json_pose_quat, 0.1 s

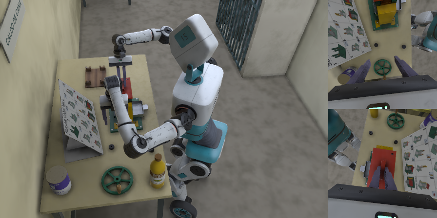R 475 37 1042, -22 36 -91, 86 51 0, 15. L 360 330 1086, 0 0 -100, -86 -50 0, 90. Base. Camera -179 1175 2251, 22 -64 -73, -93 -37 4
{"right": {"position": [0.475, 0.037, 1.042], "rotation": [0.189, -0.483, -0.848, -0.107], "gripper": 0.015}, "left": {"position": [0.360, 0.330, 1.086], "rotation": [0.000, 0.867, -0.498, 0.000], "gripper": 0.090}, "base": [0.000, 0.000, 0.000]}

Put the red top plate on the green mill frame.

{"right": {"position": [0.474, 0.037, 1.044], "rotation": [0.189, -0.483, -0.848, -0.108], "gripper": 0.010}, "left": {"position": [0.359, 0.330, 1.086]}}
